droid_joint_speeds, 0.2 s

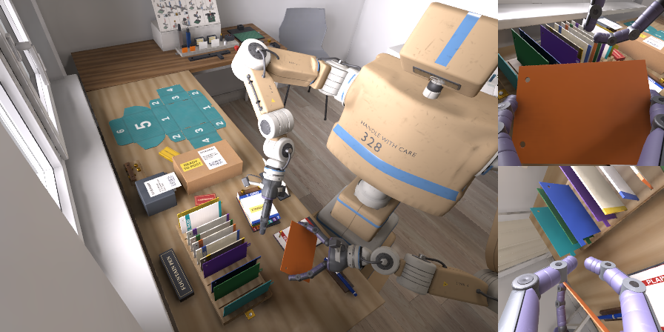R joints 114 34 -125 119 -35 -23 -43, 472 -145 178, 52 34 -79, -69 -38 -62, 7, tips 0 -12 146, 0 12 146. L joints 43 26 -63 102 -27 -19 156, 434 -43 137, 38 -82 -42, -84 -50 22, 126, tips 0 80 142, 0 -80 142. Torso joints 426. Base. Camera 861 111 914, -52 -45 -72, -70 71 7

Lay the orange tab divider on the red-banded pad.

[0.09, -0.26, 0.03, 0.00, -0.65, -0.06, -0.48, 0.94, 0.000, 0.000, 0.000, 0.000, 0.000, 0.000, 0.48, -0.08, -0.30, 0.02, -0.86, 0.09, -0.05, 0.00, 0.000, 0.000, 0.000, 0.000, 0.000, 0.000, 0.000, 0.000, 0.000, 0.00]
